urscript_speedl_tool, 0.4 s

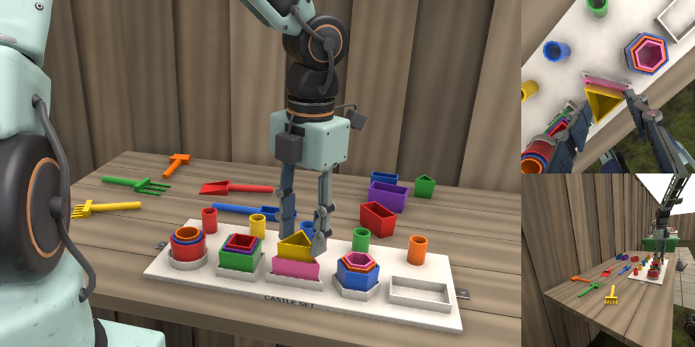R 67 347 594, -1 100 1, 71 1 -71, 50. Base. Camera 1202, 0 39 92, 100 -1 0

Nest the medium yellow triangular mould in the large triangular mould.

speedl(in_tool([0.000, 0.000, 0.041, 0.00, 0.00, 0.00]), a=5)
rq_move(171)
set_base([0.000, 0.000, 0.000])
